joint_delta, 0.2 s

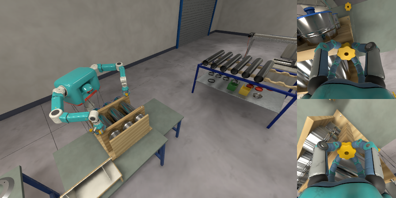R joints 67 61 -63 75 86 -88 -122, 538 -387 513, 0 -1 -100, -86 51 -1, 38, tips 0 -25 122, 26 0 122, 0 26 122, -26 0 122. L joints 80 48 -78 91 -90 82 153, 494 194 513, 0 0 -100, -8 100 0, 39, tips 0 26 122, 26 0 122, 0 -26 122, -26 0 122. Torso joints 583. Base. Camera 1233 -872 1464, -29 71 -64, 94 34 -4

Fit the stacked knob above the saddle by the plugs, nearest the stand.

R498498499498500502502485t500524488i466498480m500464477r534498480 L498497499497499498496485t500477488i465500478m500534479r535500478 B500500500
